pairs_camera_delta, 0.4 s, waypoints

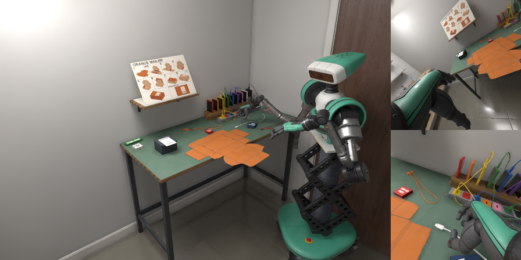R 356 -86 2187, -29 94 17, -60 -31 74, 14, tips 17 27 107, 18 67 108, 6 44 74, -10 40 66, -22 39 59. L 435 55 1356, -19 82 54, 84 42 -35, 96, tips 15 12 123, 21 -106 124, 4 -106 125, -13 -107 122, -28 -104 102. Base. Camera 1763, -4 -91 -42

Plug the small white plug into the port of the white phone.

R: position x=-3 y=+28 z=+20 rotation rx=+0.3 ry=-0.2 rz=+0.2 grip=-1 thumb thumb_x=+0 thumb_y=+0 thumb_z=+0 index index_x=+0 index_y=+0 index_z=+0 middle middle_x=+0 middle_y=+0 middle_z=+0 ring ring_x=+0 ring_y=+0 ring_z=+0 little little_x=+1 little_y=+0 little_z=+0 | L: position x=+0 y=+0 z=+0 | base forward=+0 left=+0 turn_left=+0.0
